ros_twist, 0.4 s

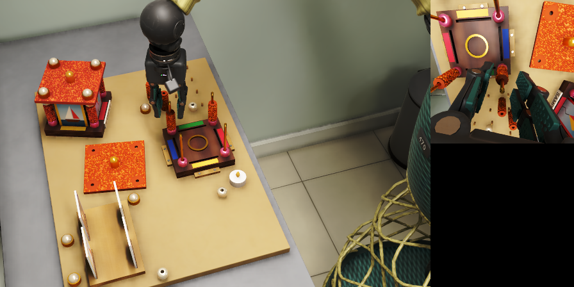R 692 -227 135, 0 0 -100, 99 -17 0, 38. Camera 691 693 1077, -7 -64 -76, -99 11 0

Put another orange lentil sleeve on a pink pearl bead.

twist: {linear: {x: 0.042, y: -0.132, z: 0.087}, angular: {x: 0.00, y: -0.01, z: 0.24}}
gripper: {position: 0.038}
